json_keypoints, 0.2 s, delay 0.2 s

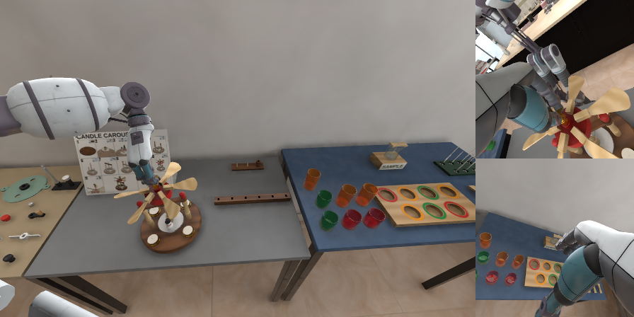R 560 -409 1332, 0 0 -100, 100 0 0, 119, tips 21 -14 152, 30 130 154, 6 130 155. L 430 433 1080, -2 -11 -99, 82 57 -8, 0, tips 21 -50 153, 33 -68 154, 9 -68 154. Base. Head 18 42. Camera 105 26 1556, 71 23 -67, 31 -95 0
{"right": {"points": [559.8, -409.4, 1451.8, 490.5, -409.4, 1331.7, 629.5, -409.3, 1331.9], "thumb": [21.3, -13.5, 151.9], "index": [29.9, 129.6, 153.6], "middle": [5.7, 130.3, 154.5]}, "left": {"points": [432.8, 445.6, 1198.8, 438.5, 438.3, 1078.8, 422.1, 427.0, 1080.3], "thumb": [21.0, -49.7, 153.2], "index": [33.1, -68.2, 154.5], "middle": [8.6, -68.4, 154.3]}, "base": [0.0, 0.0, 0.000], "head": [0.315, 0.733]}

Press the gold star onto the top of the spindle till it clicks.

{"right": {"points": [560.1, -409.6, 1451.5, 490.7, -409.6, 1331.5, 629.7, -409.5, 1331.6], "thumb": [21.3, -13.4, 152.0]}, "left": {"points": [432.5, 445.5, 1194.4, 438.3, 438.3, 1074.3, 421.9, 427.0, 1075.9], "thumb": [23.3, -71.8, 144.9], "index": [30.8, -56.1, 149.7], "middle": [7.7, -57.5, 149.2]}}
